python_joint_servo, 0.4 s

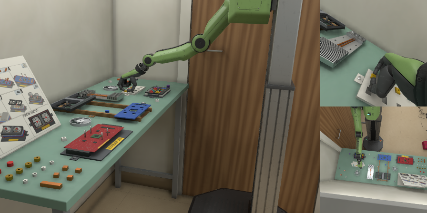R joints 31 -3 44 -32 3, 659 -107 6, 10 8 -99, 99 -1 10, 3, tips 18 33 106, 18 60 108, 6 43 68, -10 40 60. Torso joints 824. Base. Camera -4 1564 454, 26 -92 -28, -96 -28 3
arm.servo_j([0.538, -0.059, 0.766, -0.553, 0.045])
arm.gripper.move(0.003)
arm.move_thumb(0.018, 0.033, 0.106)
arm.move_index(0.018, 0.060, 0.108)
arm.move_middle(0.006, 0.043, 0.068)
arm.move_ring(-0.010, 0.040, 0.060)
torso.move(0.824)
base.move(0.000, 0.000, 0.000)

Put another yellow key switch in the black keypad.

arm.servo_j([0.530, -0.060, 0.793, -0.571, 0.044])
arm.gripper.move(0.000)
arm.move_thumb(0.018, 0.037, 0.104)
arm.move_index(0.019, 0.053, 0.105)
arm.move_middle(0.006, 0.043, 0.064)
arm.move_ring(-0.010, 0.041, 0.057)
